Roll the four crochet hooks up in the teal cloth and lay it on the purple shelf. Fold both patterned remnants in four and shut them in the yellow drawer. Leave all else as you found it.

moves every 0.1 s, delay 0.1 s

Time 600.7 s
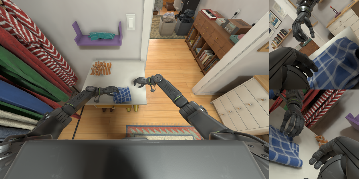C558 R505659364464593511412463528026t513520604i517559605m504559605r490559602l477561592e571611289 L457674352544588516417547469038t513485604i518434605m503435605r490434602l477433592e411609278 E500557

Lt500505500
hold
L501503500t500506500
L502502501
L502502503
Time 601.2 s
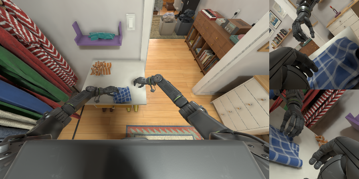C558 R505659364464593511412463528026t513520604i517559605m504559605r490559602l477561592e570611289 L457674352544588516417547469038t513485604i518434605m503435605r490434602l477433592e410608278 E500557

L503502504t499506501
L503503506
L503503506
L503503506t498506500
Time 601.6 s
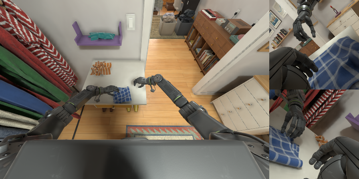C558 R505659364464593511412463528026t513520604i517559605m504559605r490559602l477561592e570611289 L458674354544588516417547469039t514486605i518434605m503435605r490434602l477433592e412608280 E500557

L503503507t497506500
L503503507
L503503507t496506500
L503503506
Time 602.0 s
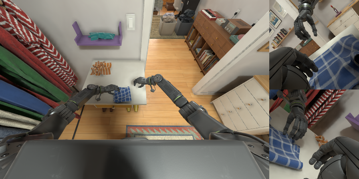C558 R505659364464593511412463528026t513520604i517559605m504559605r490559602l477561592e570611289 L459673356544588516417547469040t514487605i518434605m503435605r490434602l477433592e415608283 E500557

L503503507t496506500
L503503507
L503503507
L503503506
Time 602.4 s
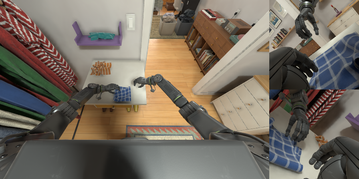C558 R505659364464593511412463528026t513520604i517559605m504559605r490559602l477561592e570611289 L459673359544588516417547469040t513487605i518434605m503435605r490434602l477433592e417608285 E500557

L503503506
L503503506t497506500
L502503505
L502503503
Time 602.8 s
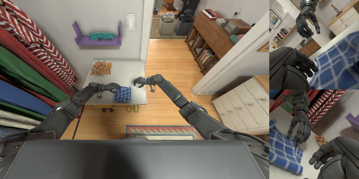C558 R505659364464593511412463528026t513520604i517559605m504559605r490559602l477561592e570611289 L460673361544588516417547469040t513487604i518434605m503435605r490434602l477433592e419607287 E500557

hold
hold
L501503500
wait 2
L500501499
L500499499
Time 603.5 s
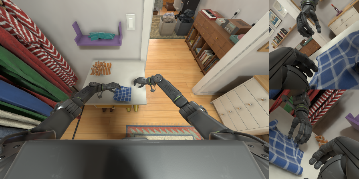C558 R505659364464593511412463528026t513520604i517559605m504559605r490559602l477561592e570611289 L460673362544589516417547469040t512487604i518434605m503435605r490434602l477433592e421607288 E500557

L499496499t498505500
L497492500
L487486503500500502500t500502500
L477482508499500504500t502497500
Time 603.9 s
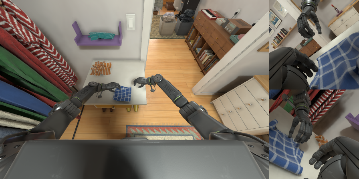C558 R505659364464593511412463528026t513520604i517559605m504559605r490559602l477561592e571611288 L460672361544588516417547469045t510492605i518434605m503435605r490434602l477433592e419607286 E500557

L475483510498500505500t502495500
L479486509498500505500
L487492505
hold
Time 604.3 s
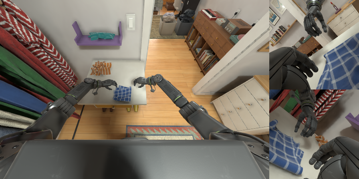C558 R505659364464593511412463528026t513520604i517559605m504559605r490559602l477561592e571611289 L452666364539591514415542468041t512488605i518434605m503435605r490434602l477433592e414603288 E500557

hold
hold
hold
hold
hold
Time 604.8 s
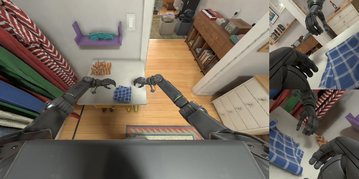C558 R505659364464593511412463528026t513520604i517559605m504559605r490559602l477561592e571611288 L450665365538591514414541468040t512487605i518434605m503435605r490434602l477433592e413602288 E500557

L502500499
hold
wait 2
L501502498501502502500t500497500i500503500m500503500r500503500l500501500
L501504498503504505500t500495500i500505500m500505500r500505500l500506500
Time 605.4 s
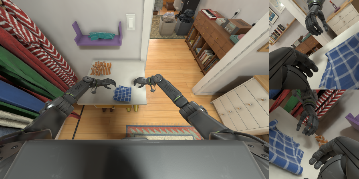C558 R505659364464593511412463528026t513520604i517559605m504559605r490559602l477561592e571611289 L451665365538591514414540468040t512487605i518434605m503435605r490434602l477433592e413602288 E500557

L502507496504506508500i500505500m500505500r500505500l500508500
L502509495505508510500t500496500i500506500m500505500r500505500l500502499
L503509494506509512500t500496500i500505500m500504500r500505500l500503499e495494503
L503510494506509513500t500496500l500502500
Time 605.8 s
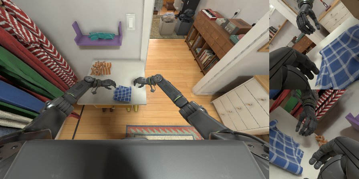C558 R505659364464593511412463528026t513520604i517559605m504559605r490559602l477561592e571611288 L451668364530594516409533477029t512482605i518441606m503441605r490440602l477439592e413602288 E500557

L502510494506509513500
L502511494506509513500t501493498i500505499m500503499
L503510494506509512500t500499500i500501500m500501500
L503510495505508511500i500499500
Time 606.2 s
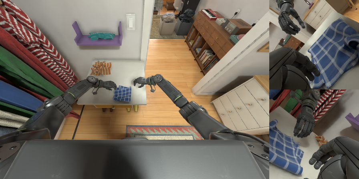C558 R505659364464593511412463528026t513520604i517559605m504559605r490559602l477561592e571611288 L451671362517596520403520489019t513476604i518445605m503444605r490443602l477441592e412600288 E500557

L502509496504506507500
L502509498502503504500
L502508499501501502500
L502508499
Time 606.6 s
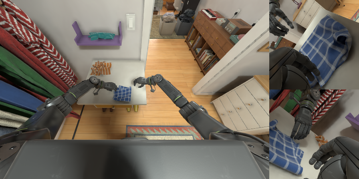C558 R505659364464593511412463528026t513520604i517559605m504559605r490559602l477561592e571611289 L451675361511597523401512496022t513478605i518443605m503444605r490443602l477441592e412600289 E500557

L502506499500500501500
L501505499
L501504499500500501500
hold
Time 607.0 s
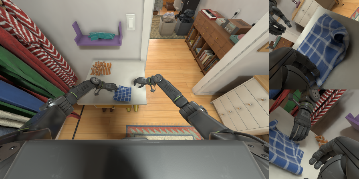C558 R505659364464593511412463528026t513520604i517559605m504559605r490559602l477561592e571611289 L451676361510597523401511496022t512478604i518443605m503444605r490443602l477441592e413601289 E500557

Lt501500500
hold
hold
L502503499500500499500t501496500i500505500m500505500r500505500l500505500
L502503499500500498500
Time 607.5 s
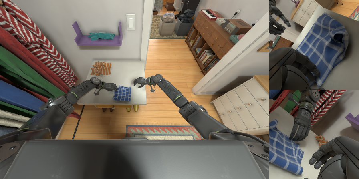C558 R505659364464593511412463528026t513520604i517559605m504559605r490559602l477561592e570611289 L451676362509597523401510496022t512478604i518443605m503444605r490443602l477441592e413601290 E500557

L503503499500500497500i500505500m500505500r500505500l500506500
L504503499500500496500t501496500i500505500m500505500r500505500l500506500
L505503499500500496500t501496500i500505500m500505500r500505500l500506500
L505503499500500496500t501495500i500506500m500506500r500505500l500506500
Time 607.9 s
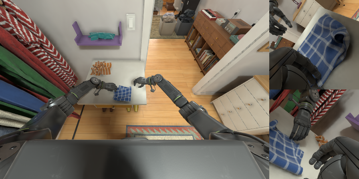C558 R505659364464593511412463528026t513520604i517559605m504559605r490559602l477561592e571611289 L452676362512597523401513496013t511476604i518450606m503451606r490450602l476449592e414601290 E500557

L505502499500500496500t501495500i500506500m500506500r500506500l500506500
L505502499500500496500t502494500i500506500m500506500r500505500l500506500
L505502499500500496500t502495500i500506499m500506500r500506500l501506500
Lt502495500i500506498m500505499r500506500
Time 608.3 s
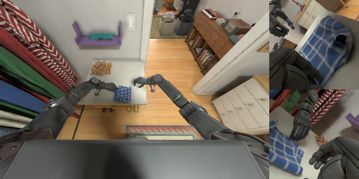C558 R505659364464593511412463528026t513520604i517559605m504559605r490559602l477561592e571611289 L453676362516596523402517496001t511471604i518456606m503458606r490456603l476456592e415602289 E500557

Lt501495500l501503499
Lt501495500
Lt501493500
Lt502493500
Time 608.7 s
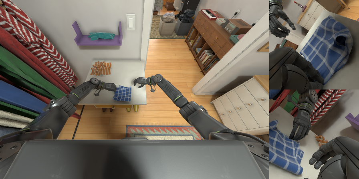C558 R505659364464593511412463528026t513520604i517559605m504559605r490559602l477561592e571611289 L454676362517596524402519496000t511468605i518460605m503461605r490462603l477460591e416603289 E500557

Lt502492499
Lt502492497i499501500m501503499
Lt502486495i499505498m501505498
Lt503483494i498508497
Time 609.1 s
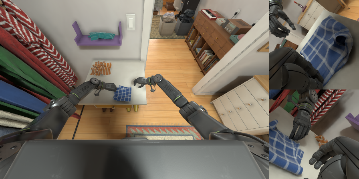C558 R505659364464593511412463528026t513520604i517559605m504559605r490559602l477561592e571611289 L454676361517596524402519496000t511465605i518458605m503460606r490462603l477460591e416603289 E500557

Lm501506497
hold
Lt503486495
hold
L501500499
L501499500
L502496500
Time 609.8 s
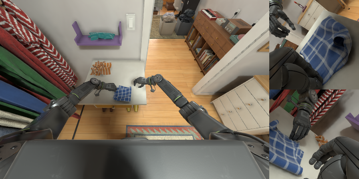C558 R505659364464593511412463528026t513520604i517559605m504559605r490559602l477561592e571611289 L454676361517596523402519496000t511463605i517459605m503460606r490462603l477460591e416603289 E500557

L502493500t502489497i500506498m500505498
L502491500t502491497i500505498
L502491500t502489496i500506497
L503492501t503487495i499507497m501505497
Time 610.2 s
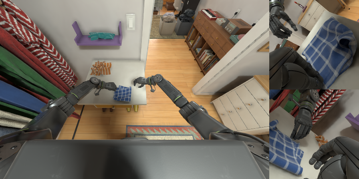C558 R505659364464593511412463528026t513520604i517559605m504559605r490559602l477561592e571611288 L454674362517596523402519496000t511463605i518459605m503460607r490462603l477460591e414602289 E500557

L503494500t502500499i500499500m501498498r500496500l500496500
L502496500m501498499
hold
hold
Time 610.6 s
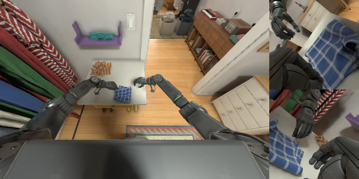C558 R505659364464593511412463528026t513520604i517559605m504559605r490559602l477561592e571611288 L455672362517596523402519496000t511466605i518460605m503458605r490458602l477457591e413601289 E500557

Lt502496499
hold
hold
Lt501497499
hold
hold
Lm500501499
hold
Lt501496499
hold
hold
hold
Lt501497499
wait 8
Li501498501
hold
hold
hold
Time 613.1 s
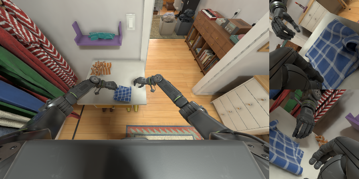C558 R505659364464593511412463528026t513520604i517559605m504559605r490559602l477561592e571611288 L455672362517596523402519496000t511465604i519458605m503458605r490458603l477456591e413601289 E500557

hold
Lt500497499i499501499
hold
Lt500495498i499502499m500502499
L499499498500499499500t500497499i500501500m500500499r500499500l499498501
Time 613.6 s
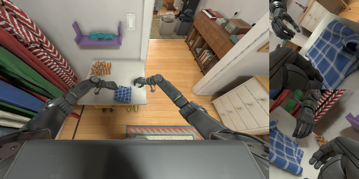C558 R505659364464593511412463528026t513520604i517559605m504559605r490559602l477561592e571611288 L455672362517596523402519496000t511464604i518458605m503458605r490458603l477456591e413601289 E500557

L497497496499497497500t500506500i501493501m500493500r499492500l498492501
L494494493498493495500t500517501i500484501m500482502r500485500l499483501
L491491490498489492500t500520500i500482500m500481500r500483500l501483500
L488489488498487490500i499485499l501488499
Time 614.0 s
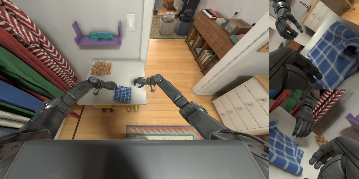C558 R505659364464593511412463528026t513520604i517559605m504559605r490559602l477561592e571611288 L454670361520595523403523490014t511473605i519448606m503446606r489447603l475445593e411601287 E500557

L486489486497486489500t501508500r500492500l501494499e475499477
L486489486497485488500t501503500e476498476
L486489486497485488500i500499500
L489490486498485488500t501499500l500499500
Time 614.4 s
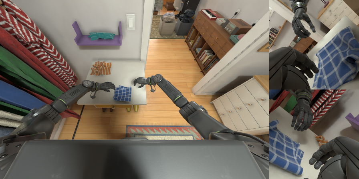C558 R505659364464593511412463528026t513520604i517559605m504559605r490559602l477561592e571611289 L449666357528593524410535473035t512485604i518437605m503437605r489437603l477436592e402601278 E500557

L493492485500486489500
L497496484502486489500
L501500484505486489500
L504502483507485490500
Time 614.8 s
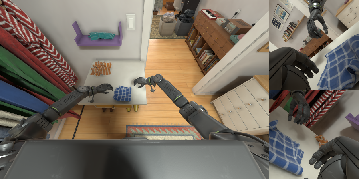C558 R505659364464593511412463528026t513520604i517559605m504559605r490559602l477561592e571611289 L447663352536588530422546459034t512484604i518437605m503437605r489437603l477435592e397603268 E500557

L506503483508485490500
L506503483508485490500
L506504483508486490500e519527459
L505504483508486490500e527529457
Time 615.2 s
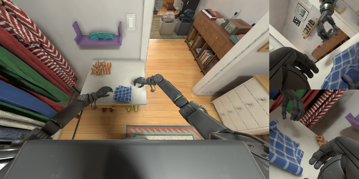C558 R505659364464593511412463528026t513520604i517559605m504559605r490559602l477561592e571611289 L449663347540580545436559451034t512484604i518437605m503437605r489437603l477435592e398609255 E500557

L505504483508485490500e533528457
L505504483507485490500e537525460
L506504483507485491500
L506505483508485491500
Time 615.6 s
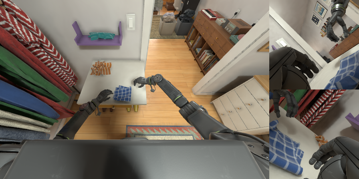C558 R505659364464593511412463528026t513520604i517559605m504559605r490559602l477561592e571611289 L450664342540571558453571447034t512484604i518437605m503437605r489437603l477435592e409619240 E500557

L506505483508485491500e551518468
L505504484507486491500
L504504487506489493500
L503503491504492495500
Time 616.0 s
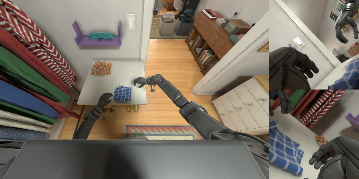C558 R505659364464593511412463528026t513520604i517559605m504559605r490559602l477561592e570611289 L452665337536561571470579447034t512484604i518437605m503437605r489437603l477435592e425625229 E500557

L502502495
L501502498501498499500
L501501499
hold
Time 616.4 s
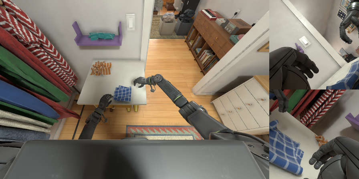C558 R505659364464593511412463528026t513520604i517559605m504559605r490559602l477561592e570611289 L452665335534558574476582448034t512484604i518437605m503437605r489437603l477435592e432627226 E500557

hold
L499508502503502499500t500496500i500505500m500504500r500504500l500504500
L497516505505503497500i499502500m500501500
L497521509507504496500t500498500m500501500r500503500l500502500
L500521511507504496500t500499500i500501500l500501500
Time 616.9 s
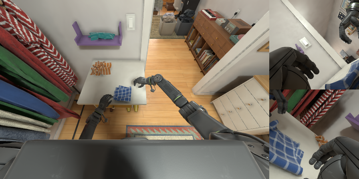C558 R505659364464593511412463528026t513520604i517559605m504559605r490559602l477561592e570611289 L452667336536555575476583450029t512481604i518440605m503439605r489439603l477438592e434628229 E500557

L503516511t501495499i500504500m500502500
L506509509503501499500t501500500i501500500m500499500
L508504508t500496499i500502499m500501500r500503500l500503500
L508502507501500500500t500502500i500499500m500502500r500501500l501500500
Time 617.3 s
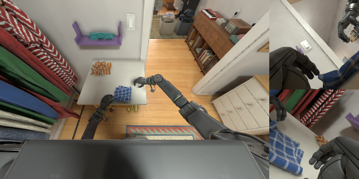C558 R505659364464593511412463528026t513520604i517559605m504559605r490559602l477561592e570611289 L452673340541548577478587457025t513478604i518442605m503440605r489440603l477439592e436629239 E500557

L508501507i500501500
L508501507i500500501l500499500
L507501506501500499500t500498500i500501500m500499500r500504500l500504500
L506501505t500501500i499500500m500500501r500499500l499500500
